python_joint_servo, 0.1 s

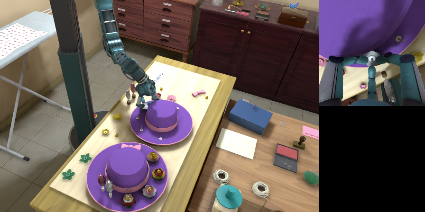R joints 72 28 79 35 -88 121, 292 -440 59, 0 0 -100, -99 13 0, 21, tips 0 -19 136, 16 9 136, -16 9 136. Torso joints 774. Base. Camera 211 -1465 1001, 11 73 -68, 99 -10 5
arm.servo_j([1.250, 0.494, 1.385, 0.611, -1.532, 2.111])
arm.gripper.move(0.021)
arm.move_thumb(0.000, -0.019, 0.136)
arm.move_index(0.016, 0.009, 0.136)
arm.move_middle(-0.016, 0.009, 0.136)
torso.move(0.774)
base.move(0.000, 0.000, 0.000)

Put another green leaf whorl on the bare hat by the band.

arm.servo_j([1.304, 0.489, 1.501, 0.606, -1.616, 2.187])
arm.move_thumb(0.000, -0.018, 0.136)
arm.move_index(0.017, 0.009, 0.136)
arm.move_middle(-0.017, 0.009, 0.136)
